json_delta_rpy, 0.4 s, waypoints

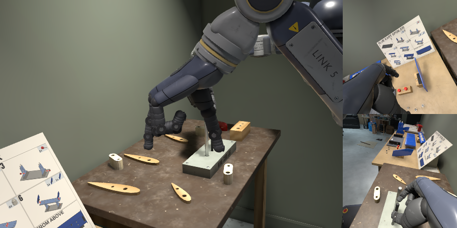R 371 -125 191, -41 21 -89, 45 89 1, 13, tips 15 27 124, 15 66 126, 7 43 74, -10 40 66, -22 39 60. L 342 483 322, 0 -1 -100, -100 -1 0, 66, tips 15 10 124, 15 -99 125, 6 -43 75, -10 -40 68, -22 -39 61. Base. Camera 242 918 509, 24 -92 -30, -97 -23 -6

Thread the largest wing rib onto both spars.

{"right": {"position": {"x": 23.9, "y": -43.2, "z": 18.5}, "rotation": {"roll": -0.1, "pitch": -0.5, "yaw": 1.4}, "grip": 0.39, "thumb": {"thumb_x": 0.1, "thumb_y": -16.8, "thumb_z": 0.0}, "index": {"index_x": 0.0, "index_y": 16.6, "index_z": 0.0}, "middle": {"middle_x": 0.0, "middle_y": 0.0, "middle_z": 0.1}, "ring": {"ring_x": 0.4, "ring_y": 0.1, "ring_z": -0.7}, "little": {"little_x": 0.5, "little_y": -0.8, "little_z": -0.7}}, "left": {"position": {"x": 47.3, "y": -60.9, "z": -41.6}, "rotation": {"roll": -6.4, "pitch": -0.1, "yaw": 14.0}, "grip": 0.42, "thumb": {"thumb_x": 0.1, "thumb_y": -20.2, "thumb_z": 1.7}, "index": {"index_x": 0.5, "index_y": 21.2, "index_z": 0.7}, "middle": {"middle_x": 0.0, "middle_y": -0.1, "middle_z": -1.6}, "ring": {"ring_x": 0.1, "ring_y": 0.0, "ring_z": -3.2}, "little": {"little_x": 0.5, "little_y": -0.4, "little_z": -2.4}}, "base": {"forward": -0.1, "left": 0.0, "turn_left": 0.0}}
